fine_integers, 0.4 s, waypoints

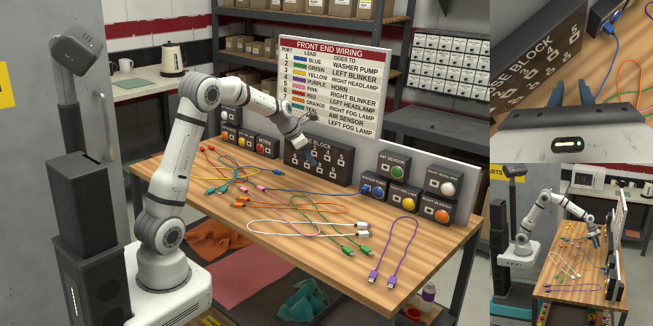R 674 -61 102, 44 -33 -84, -60 -80 0, 29. Base. Camera -522 -926 748, 64 65 -41, 71 -70 0
67360,-6096,10201,27050,-9069,8031,2875,0,0,0

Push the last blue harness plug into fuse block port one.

65260,8311,9244,23111,-15004,6861,4775,5,4,3
